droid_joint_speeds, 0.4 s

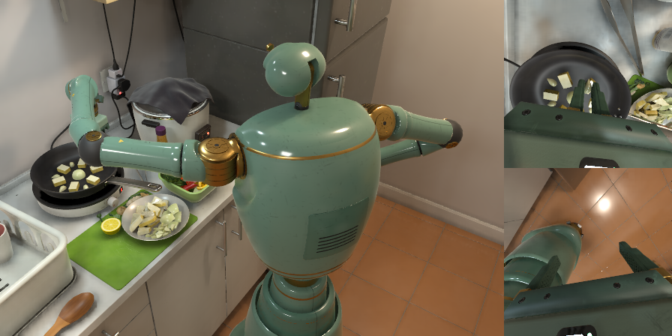R joints -17 74 -36 136 50 -77 84, 182 -321 711, 0 0 -100, 0 -100 0, 110. L joints 103 65 -88 72 130 -118 -1, 523 503 996, -1 -1 -100, -75 -66 1, 14. Torso joints 287. Base. Camera -798 551 1869, 71 -33 -61, -41 -91 1

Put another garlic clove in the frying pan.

[0.00, 0.00, 0.00, 0.00, 0.00, 0.00, 0.00, 0.00, -0.16, -0.08, 0.04, -0.24, -0.13, 0.16, -0.31, 0.90, 0.000, 0.000, 0.000, 0.000]
